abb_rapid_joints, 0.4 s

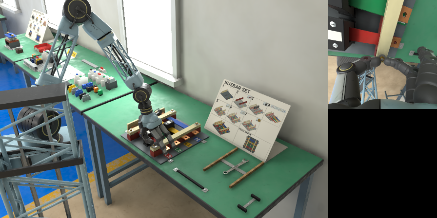R joints 43 32 -42 132 31 21 34, 100 -498 75, -16 -12 -98, -78 -59 20, 6, tips 0 -16 158, 30 101 174, 0 13 161, -30 95 176. Torso joints 480. Base. Camera -1273 -256 1066, 85 -18 -49, -23 -97 -4
MoveAbsJ [43.4,32.2,-42.1,131.7,31.2,20.7,33.9], vmax, fine, tool0;
g_MoveTo 5.6;
Set_thumb [0.0,-15.6,157.5];
Set_index [30.3,100.6,173.7];
Set_middle [0.0,13.3,160.7];
Set_ring [-30.3,94.9,176.0];
Set_torso [480.4];
Set_base [0.0,0.0,0.0];

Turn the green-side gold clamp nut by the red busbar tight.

MoveAbsJ [33.7,42.8,-55.8,126.2,39.8,36.6,69.0], vmax, fine, tool0;
g_MoveTo 0.0;
Set_thumb [0.0,-11.4,154.7];
Set_index [30.3,95.6,175.7];
Set_middle [0.0,3.1,155.1];
Set_ring [-30.3,94.7,176.1];
